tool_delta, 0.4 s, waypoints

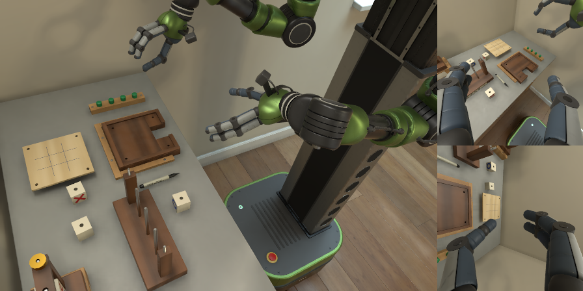R -134 519 720, -60 47 -65, -32 -88 -34, 46, tips 0 -32 146, 12 31 146, -12 31 146. L 74 510 544, -82 50 28, 32 1 95, 126, tips 0 75 145, 12 -74 147, -12 -74 147. Base. Camera 1619, 9 75 65, 99 -11 0

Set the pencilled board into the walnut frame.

R501500499500500500499t500500499i500500499m500500499 L500500499500500500500 B504484522
